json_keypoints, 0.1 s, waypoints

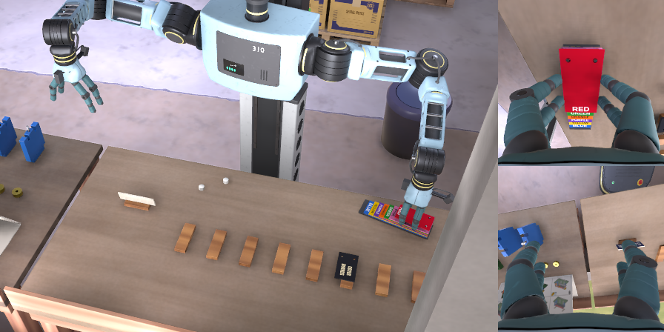R 388 -413 265, 0 0 -100, 0 100 0, 112, tips 19 -66 131, 19 66 131, -19 66 131, -19 -66 131. L 239 558 44, 0 0 -100, 100 -9 0, 51, tips 19 34 131, 19 -33 131, -19 -33 131, -19 34 131. Base. Camera 1420 551 1352, -64 -27 -72, -39 92 0
{"right": {"points": [388.3, -413.1, 385.4, 388.1, -478.9, 265.3, 388.1, -347.2, 265.4], "thumb": [18.6, -65.8, 131.2], "index": [18.6, 65.7, 131.2], "middle": [-18.6, 65.7, 131.2], "ring": [-18.6, -65.7, 131.2]}, "left": {"points": [238.9, 558.5, 164.0, 273.9, 555.0, 44.0, 203.1, 561.3, 44.1], "thumb": [18.6, 34.0, 131.3], "index": [18.6, -33.3, 131.3], "middle": [-18.6, -33.4, 131.3], "ring": [-18.6, 33.7, 130.8]}, "base": [0.0, 0.0, 0.000]}

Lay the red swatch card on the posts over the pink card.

{"right": {"points": [388.5, -413.8, 384.7, 388.4, -479.6, 264.7, 388.4, -347.9, 264.8]}, "left": {"points": [237.9, 557.9, 164.6, 265.9, 555.7, 44.6, 209.8, 560.8, 44.6], "thumb": [18.6, 33.3, 131.2], "index": [18.6, -30.5, 131.1], "middle": [-18.6, -30.5, 131.2], "ring": [-18.6, 30.3, 131.3]}, "base": [0.0, -0.6, -0.001]}
